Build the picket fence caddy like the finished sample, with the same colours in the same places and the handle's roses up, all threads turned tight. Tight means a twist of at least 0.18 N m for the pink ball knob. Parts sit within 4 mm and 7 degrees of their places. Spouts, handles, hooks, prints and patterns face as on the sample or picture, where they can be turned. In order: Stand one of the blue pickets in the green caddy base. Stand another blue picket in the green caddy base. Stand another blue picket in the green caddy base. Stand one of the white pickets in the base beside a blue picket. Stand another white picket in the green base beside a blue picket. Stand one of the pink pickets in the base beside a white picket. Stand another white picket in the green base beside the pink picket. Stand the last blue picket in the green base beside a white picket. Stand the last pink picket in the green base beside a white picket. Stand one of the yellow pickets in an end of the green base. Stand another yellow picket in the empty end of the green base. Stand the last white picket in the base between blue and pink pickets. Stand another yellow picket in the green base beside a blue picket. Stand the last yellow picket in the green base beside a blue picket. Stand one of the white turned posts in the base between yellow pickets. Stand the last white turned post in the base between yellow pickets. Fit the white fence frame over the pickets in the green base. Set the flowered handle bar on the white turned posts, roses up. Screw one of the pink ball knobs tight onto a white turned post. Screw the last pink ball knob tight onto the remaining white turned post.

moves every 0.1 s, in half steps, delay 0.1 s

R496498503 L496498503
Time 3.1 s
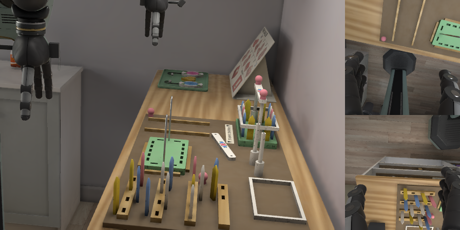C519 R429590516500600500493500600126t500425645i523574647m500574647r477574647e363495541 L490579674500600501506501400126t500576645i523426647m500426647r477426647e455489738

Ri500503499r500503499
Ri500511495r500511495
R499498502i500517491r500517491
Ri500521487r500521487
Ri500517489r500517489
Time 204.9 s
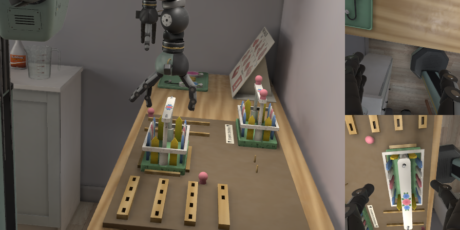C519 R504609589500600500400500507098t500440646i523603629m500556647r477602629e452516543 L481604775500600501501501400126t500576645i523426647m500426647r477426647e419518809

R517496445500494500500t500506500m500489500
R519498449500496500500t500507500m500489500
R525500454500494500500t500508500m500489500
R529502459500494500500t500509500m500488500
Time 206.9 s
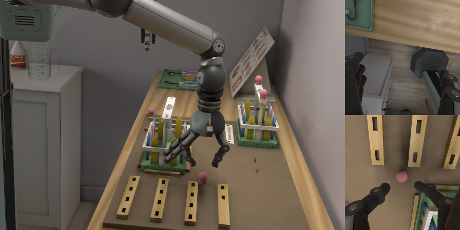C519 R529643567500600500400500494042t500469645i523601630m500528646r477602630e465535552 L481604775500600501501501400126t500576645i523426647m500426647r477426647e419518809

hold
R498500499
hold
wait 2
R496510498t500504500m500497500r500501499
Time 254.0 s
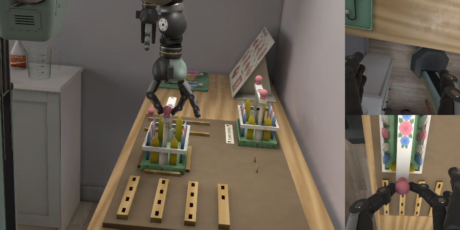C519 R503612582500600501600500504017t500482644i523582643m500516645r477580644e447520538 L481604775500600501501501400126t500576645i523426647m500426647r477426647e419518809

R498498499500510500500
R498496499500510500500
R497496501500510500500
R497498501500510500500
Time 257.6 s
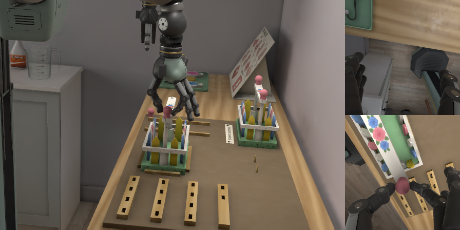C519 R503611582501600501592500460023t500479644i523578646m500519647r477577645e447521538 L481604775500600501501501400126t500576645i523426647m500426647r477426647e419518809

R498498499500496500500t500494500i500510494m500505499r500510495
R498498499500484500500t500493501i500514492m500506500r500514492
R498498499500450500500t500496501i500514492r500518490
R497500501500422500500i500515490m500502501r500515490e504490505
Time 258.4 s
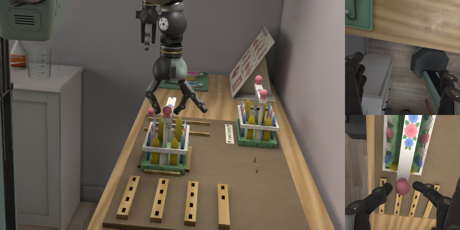C519 R503611582500600501598500519035t500473645i523598633m500525647r477598633e447519539 L481604775500600501501501400126t500576645i523426647m500426647r477426647e419517809

hold
hold
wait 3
R497500501
hold
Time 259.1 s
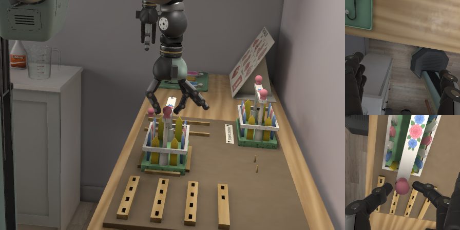C519 R503611582500600501597500523035t500473645i523597634m500525647r477602629e447519539 L481604775500600501501501400126t500576645i523426647m500426647r477426647e419517809

hold
R497500496500502500500i500505495
R497500496500504500500t500504500m500496500
R499498497500506500500m500495500
R499498497500506500500t500504500m500495500
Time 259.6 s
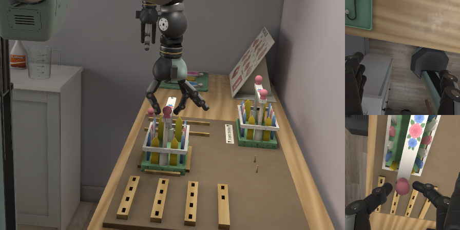C519 R503612582500600501598500522034t500474645i523598634m500525647r477602629e447519539 L481604775500600501501501400126t500576645i523426647m500426647r477426647e419517809

R498498499500506500500t500504500m500495500
R498500499500506500500t500504500m500495500
R498500499500508500500t500504500m500495500
R498498499501514498500t500499500m500499500
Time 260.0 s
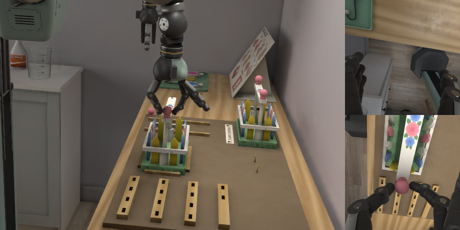C519 R503612582500600501599500517023t500478645i523598633m500519647r477602629e447520539 L481604775500600501501501400126t500576645i523426647m500426647r477426647e419517809

R498498499501520498500t500511496i500503497m500482493r500498502
R498500499500524500500t500523490i500501500m500466481r500495504
R498500499500526500500t500532483i500497502m500456470r500494505
R498498499500526500500i500495504r500494505
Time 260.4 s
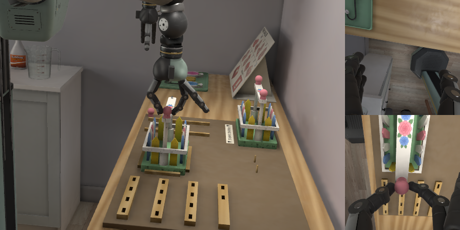C519 R503612582500600501600500503019t500479644i523597634m500516646r477601631e447520538 L481604775500600501501501400126t500576645i523426647m500426647r477426647e419518809

R496496498500526500500i500494505r500494505e503494504
R498496499500526500500i500493505r500493505
R499500502500492500500i500495503r500493504
R499500502i500497502r500493504
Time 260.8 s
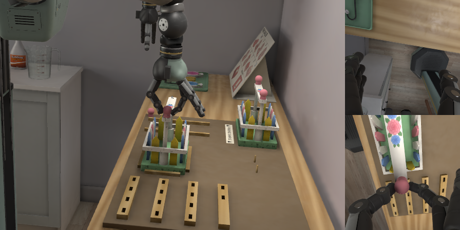C519 R503612582500600501599500485017t500481643i523591638m500516645r477593637e447520538 L481604775500600501501501400126t500576645i523426647m500426647r477426647e419518809

Rt500529485i500496502r500493504
Ri500496503r500493504
Ri500496502r500493504
Rr500494503
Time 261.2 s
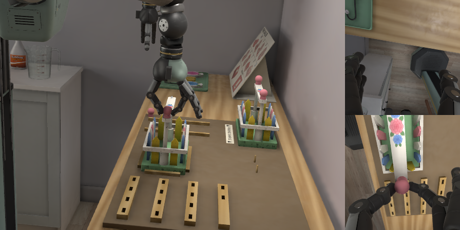C519 R503612582500600501600500492017t500481643i523587641m500516646r477585641e447520538 L481604775500600501501501400126t500576645i523426647m500426647r477426647e419518809

Ri500501499r500495503
Ri500498501m500457471
hold
hold
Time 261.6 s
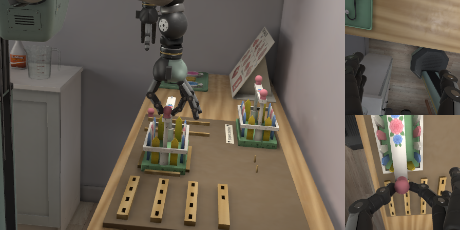C519 R503612582500600501600500492017t500481643i523585642m500516646r477579645e447520538 L481604775500600501501501400126t500576645i523426647m500426647r477426647e419518809

hold
R497496501500502500500
R497496501500506500500
R497498501500510500500e504492505
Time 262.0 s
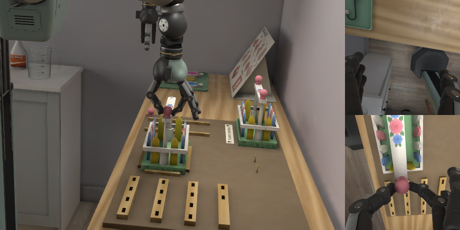C519 R503612582500600501600500492017t500481643i523582644m500516646r477578645e447520538 L481604775500600501501501400126t500576645i523426647m500426647r477426647e419518809

R498498499500512500500e503488504
R497496501500512500500
R497496501500512500500
R497498501500510500500
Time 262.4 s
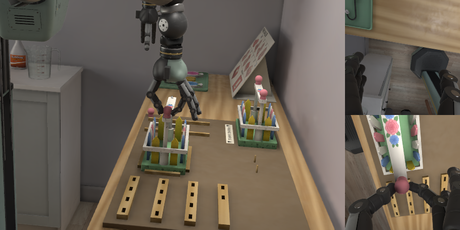C519 R503612582500600501599500483017t500481643i523582644m500515645r477578645e447519539 L481604775500600501501501400126t500576645i523426647m500426647r477426647e419517809

R498498499500508500500
R500498500500506500500
hold
hold
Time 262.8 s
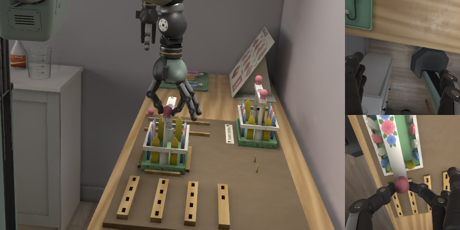C519 R503612582500600501598500478016t500481643i523582644m500515645r477578645e447519538 L481604775500600501501501400126t500576645i523426647m500426647r477426647e419517809

R497496501t500523490i500499500m500466481
Rt500508497m500487495
R497496501t500499500i500501500m500500501
Ri500501500m500501500
hold
R499494502t500500499m500500499
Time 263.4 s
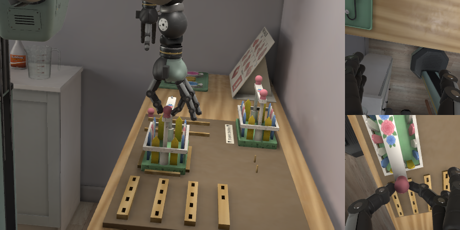C519 R503612582500600501597500477020t500479644i523583643m500517647r477578645e447519538 L481604775500600501501501400126t500576645i523426647m500426647r477426647e419517809

R499480502t500498499m500502499
R497466501t500493500i500507496m500508499r500508496
R495466504500496500500t500489501i500513491m500511500r500514492
R496472516500490500500t500492502i500514490m500509501r500517489e505472512
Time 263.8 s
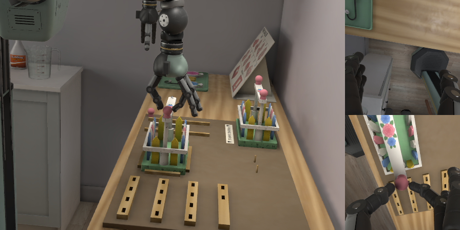C519 R503608582500600501597500477025t500477643i523584643m500520646r477579645e446518538 L481604775500600501501501400126t500576645i523426647m500426647r477426647e419517809

R494482549500474500500t500496501i500512491r500516489e523462529
R491492579500456500500i500509493r500512491e538468539
R488498601500444500500i500506495e549476548
R487500607500440500500r500504497e554480555
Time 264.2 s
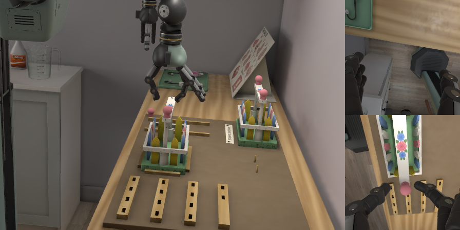C519 R502604592500600501600500497041t500470645i523599632m500528647r477599633e450511543 L481604775500600501501501400126t500576645i523426647m500426647r477426647e419518809

R485500606500438500500i500502498e556482560
R485498606500438500500r500501499e555482567
R486498609500438500500e555484574
R486500609500438500500r500501499e552486579
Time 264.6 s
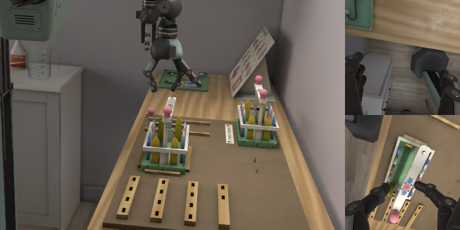C519 R499604615500600500591500541041t500470645i523602629m500529647r477602630e462507556 L481604775500600501501501400126t500576645i523426647m500426647r477426647e419517809

R486498609500438500500r500503498e548484583
R487498607502440501500e543486588
R486500604502440501500r500502498e538490589
R485500606501438498500r500501499e533492594
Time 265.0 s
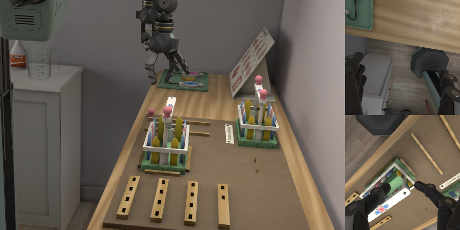C519 R496604638499600500563501578041t500470645i523602629m500529647r477602630e472503575 L481604776500600501501501400126t500576645i523426647m500426647r477426647e419517809

R484506603501440498500e528498598
R485518601500442500500e527510600
R487542593500446500500e528532593
R489564583500452500500
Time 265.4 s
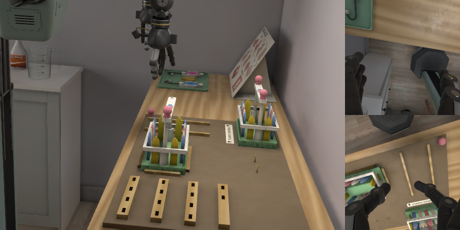C519 R493606661500600500522501598041t500470645i523602629m500529647r477603629e478503596 L481604776500600501501501400126t500576645i523426647m500426647r477426647e419518809

R490574577503454499500
R491576575503456499500
R489576574501456498500
R488576576501456498500
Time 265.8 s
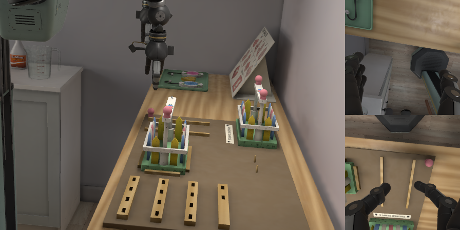C519 R491622679499600500486500599041t500470645i523602629m500529647r477603629e483513615 L481604775500600501501501400126t500576645i523426647m500426647r477426647e419517809

R488576576501456498500e493548592
R490574572501456498500e488556587
R490558559501464498500e490560563
R492540539501476498500e494554536
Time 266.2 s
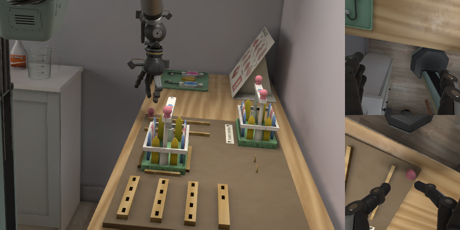C519 R489639696500600499455500589041t500470645i523602629m500529647r477603629e482524634 L481604776500600501501501400126t500576645i523426647m500426647r477426647e419517809

R495520518
hold
R499496497500500500500
hold
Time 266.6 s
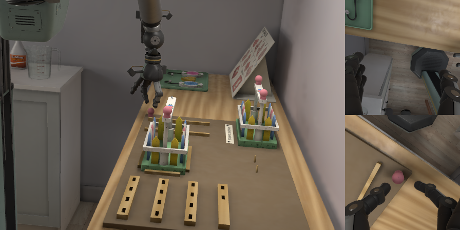C519 R488644701500600500445500584041t500470645i523602629m500529647r477603629e481531639 L481604775500600501501501400126t500576645i523426647m500426647r477426647e419518809

hold
hold
hold
hold
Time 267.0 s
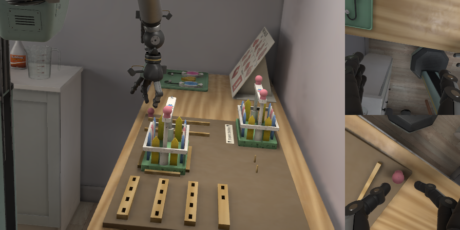C519 R488644701500600499445500584041t500470645i523602629m500529647r477603629e481531639 L481604776500600501501501400126t500576645i523426647m500426647r477426647e419518809

R498498495
hold
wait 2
R498502495t500503500m500497500
R500506491t500505500m500495500
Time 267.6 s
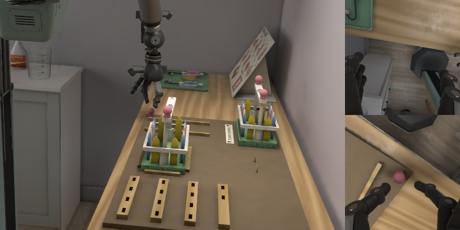C519 R489644701500600500445500584041t500470645i523602629m500529647r477603629e481531639 L481604776500600501501501400126t500576645i523426647m500426647r477426647e419518809

R499514490
R499520490t500505500m500495500
R498524492t500505500m500495500
R497524496t500505500m500495500e502532501
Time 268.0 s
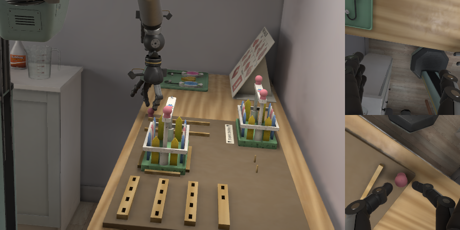C519 R489647700500600499445500584032t500474645i523602629m500524647r477603629e481533638 L481604775500600501501501400126t500576645i523426647m500426647r477426647e419518809

R497518501t500505500m500495500e500534500
R498512499t500505500m500495500e500526500
Rt500505500m500495500
Rt500504499i500499501m500493498r500499501
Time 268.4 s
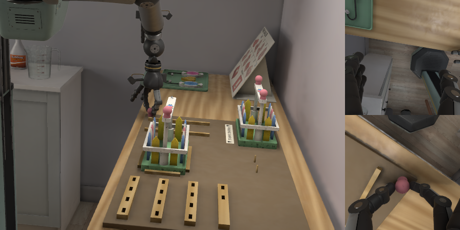C519 R489651700500600500445500584022t500479645i523602629m500519647r477603629e481539638 L481604776500600501501501400126t500576645i523426647m500426647r477426647e419517809

Rt500511496i500496504m500481492r500494505
Rt500518492i500494505m500470485
R497484496t500520491i500494505m500469484r500494505
R497464496t500521491i500494505m500469484r500494505
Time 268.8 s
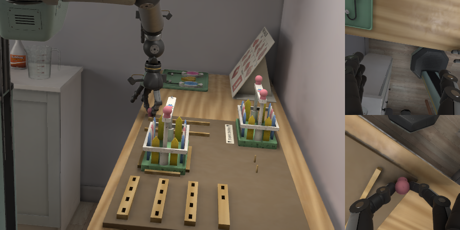C519 R489652699500600500445500584019t500481645i523600632m500517646r477599632e481539638 L481604776500600501501501400126t500576645i523426647m500426647r477426647e419517809

R499432497500498500500t500520491i500494505r500494505
R498406492500494500500i500493505r500493505
R502398471500482500500r500493504
R508404448500470500500e503422449
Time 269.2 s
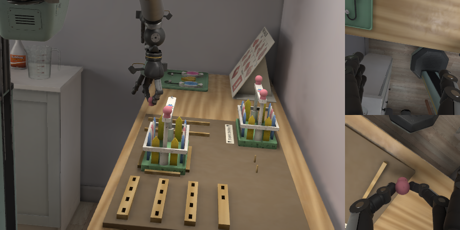C519 R489638699500600500443500582018t500481644i523592638m500517646r477592638e482530634 L481604776500600501501501400126t500576645i523426647m500426647r477426647e419517809

R512412433500460500500i500496502r500494503e499420436
R513416427499454502500i500495503r500493504e495426431
R515418424499452502500e489432428
R517422420500448500500i500495503r500494503e483434427
